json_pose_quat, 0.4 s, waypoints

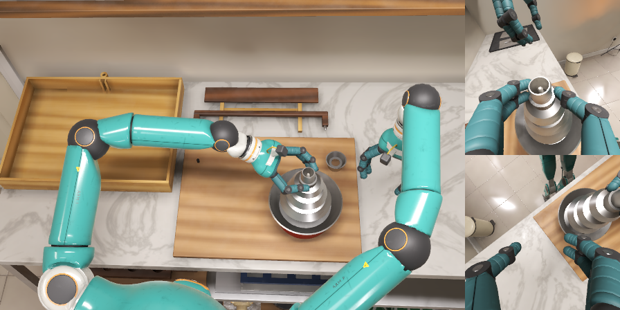R 504 -374 1120, -32 12 -94, 36 93 0, 67, tips 0 -43 145, 12 42 146, -12 41 146. L 482 -202 1095, 5 -85 -53, -99 5 -16, 35, tips 0 26 145, 12 -23 146, -12 -27 147. Base. Camera -143 -283 2282, 46 20 -86, 28 -96 -7
{"right": {"position": [0.504, -0.374, 1.120], "rotation": [0.173, -0.183, -0.967, -0.031], "gripper": 0.067, "thumb": [0.000, -0.043, 0.145], "index": [0.012, 0.042, 0.146], "middle": [-0.012, 0.041, 0.146]}, "left": {"position": [0.482, -0.202, 1.095], "rotation": [0.296, 0.574, -0.661, 0.382], "gripper": 0.035, "thumb": [0.000, 0.026, 0.145], "index": [0.012, -0.023, 0.146], "middle": [-0.012, -0.027, 0.147]}, "base": [0.000, 0.000, 0.000]}

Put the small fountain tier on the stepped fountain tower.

{"right": {"position": [0.538, -0.353, 1.082], "rotation": [0.168, -0.254, -0.952, -0.044], "gripper": 0.068, "middle": [-0.012, 0.042, 0.146]}, "left": {"gripper": 0.042, "thumb": [0.000, 0.030, 0.145], "index": [0.012, -0.028, 0.146], "middle": [-0.012, -0.031, 0.147]}}
